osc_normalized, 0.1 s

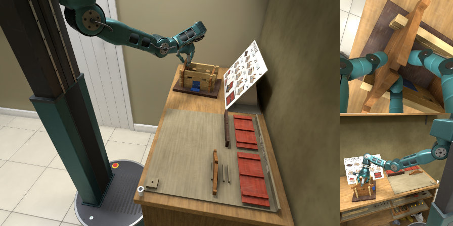R 385 516 168, 4 33 -94, 99 -16 -1, 31, tips 0 -22 153, 21 12 153, -21 12 153. Base. Camera 481 -676 704, -13 77 -62, 99 17 0

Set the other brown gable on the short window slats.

[0.000, 0.000, 0.000, 0.000, 0.000, 0.000, 0.55, 0.000, 0.000, 0.000, 0.000, 0.000, 0.000, 0.006, -0.005, 0.002, 0.000, 0.000, 0.000]
